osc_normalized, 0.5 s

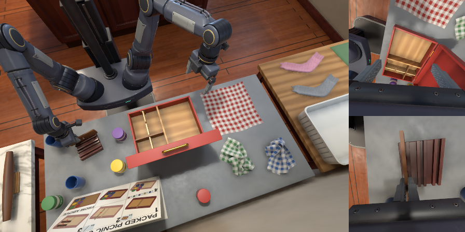R 374 -215 865, 0 0 -100, 97 23 0, 5. L 380 405 1112, 6 -20 -98, 96 26 0, 110. Base. Camera 745 204 1730, -37 10 -93, 30 95 -2

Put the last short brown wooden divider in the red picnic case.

[0.004, 0.040, 0.414, -0.003, 0.009, 0.001, 1.00, 0.000, 0.000, 0.000, 0.000, 0.000, 0.000, -1.00, 0.000, 0.000, 0.000]
